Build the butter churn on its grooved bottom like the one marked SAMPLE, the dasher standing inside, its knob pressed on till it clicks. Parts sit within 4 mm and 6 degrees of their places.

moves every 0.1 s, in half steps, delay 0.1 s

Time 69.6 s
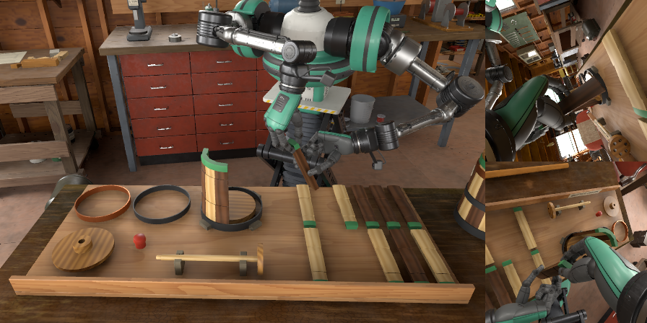C531 R532607450536590525425544450010t515536625i521562627m504561628r490540566l479539560e480552518 L541630457423539450555500416039t515480624i524426625m506426625r490460562l478461556e659599505

R466500510491488511500 L526488523518486490500r500500502
R448500518483474518500 L530490527529476482500r500500502
R442502523478460522500 L525502529539468477500r500500502l500500501
R448502525479452520500 L510512522542468476500r500500502e506412466
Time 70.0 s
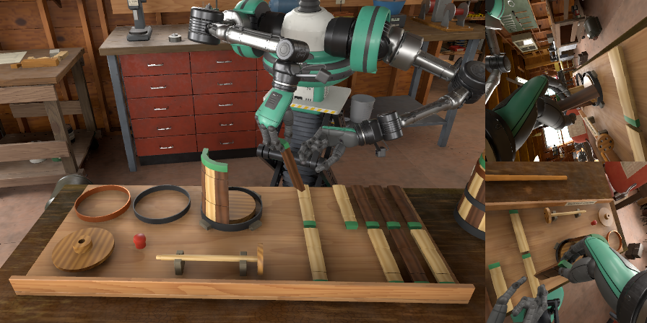C531 R524607452524595521429532438010t515536625i521562627m504561628r490540566l479539560e474550521 L547629461434553447565507425040t515480624i524426625m506426625r490460564l479461559e664588505

R458500524482450515500e441484539 L498522511538470479500e491468472
R462502521483448513500 L493526500536470479500
R461500523479442511500 L491530499541468478500
R455504529480434509500 L490534501546464474500
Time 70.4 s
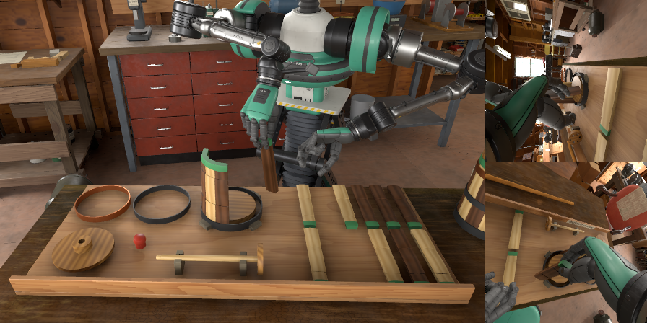C531 R514608457506599512459513410010t515536625i521562627m504561628r490540566l479539560e457548532 L547635463457578455583515446040t515480624i524426625m506426625r490460566l479461560e663581499

R444504534481428508500e418512582 L487538502550460471500
R437504535484424504500e417520595 L488538500550458471500
R431504538486424503500e425526602 L488540500550458471500
R427508540490424505500e439530598 L489544498550460471500
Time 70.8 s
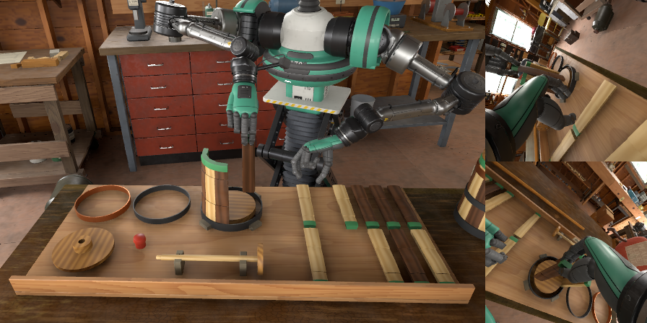C531 R501609464498600501510501401010t515537625i521562627m504561628r490540566l479539560e441552550 L546644465484596478597511477040t515480624i524426625m506426625r490460566l479461560e654597496

R426502537490424505500 L489542498539468477500
R428506538489426503500 L495548501532476482500
R429506537490432501500 L497540501518486490500
R433506534490438501500 L498530499507494497500
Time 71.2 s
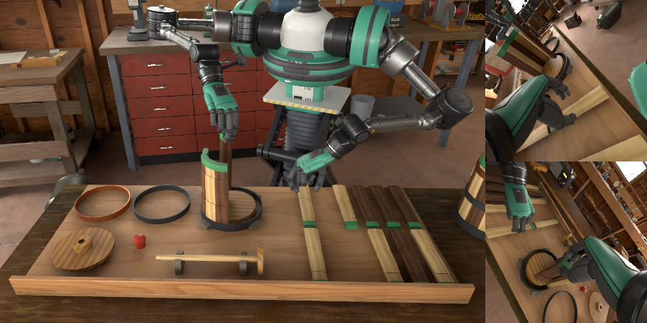C531 R488610471497600493553496415010t515537625i521562627m504561628r490540566l479539560e434556565 L545653465499600499600501495040t515480624i524426625m506426625r490460566l479461560e647603494

R444508532490450501500 L500518500500498500500
R454508531490464501500 L502510501
R462510528491474504500 L500502500500500500500
R466508526492480502500
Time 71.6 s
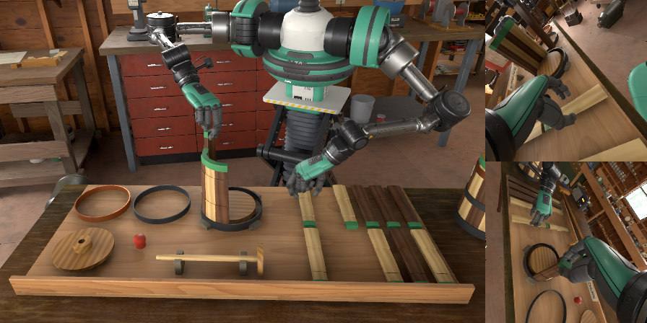C531 R477611477500599485577491437010t515537625i521562627m504561628r490540566l479539560e431563576 L545656465499600500600501497040t515480624i524426625m506426625r490460566l479461560e646605494

R474506520495486501500
R481504512497490501500
R491504507499494502500
R495502504
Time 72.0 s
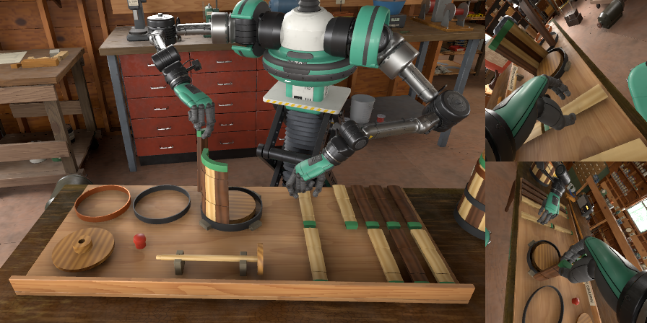C531 R472613480500598481583489445010t515537625i521562627m504561628r490540566l479539560e430565581 L545656465500600500600500497040t515480624i524426625m506426625r490460566l479461560e646605494

R499498502
L502500501
R500498500
hold
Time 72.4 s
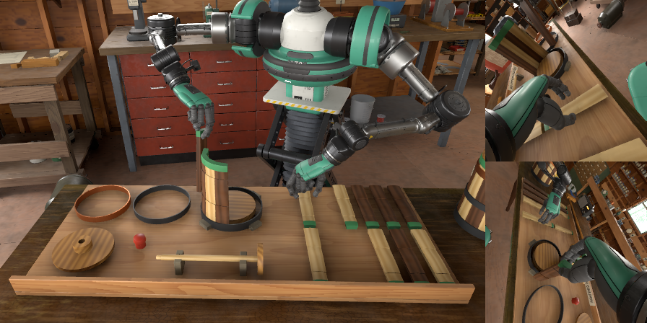C531 R472613480500598481583490445010t515537625i521562627m504561628r490540566l479539560e430565581 L545656465500600500600500497040t515480624i524426625m506426625r490460566l479461560e646605494

R501498498
R514496492497496498500 L500506500
R527494481492494498500e501496482 L501516498
R529496482492494498500 L501524498
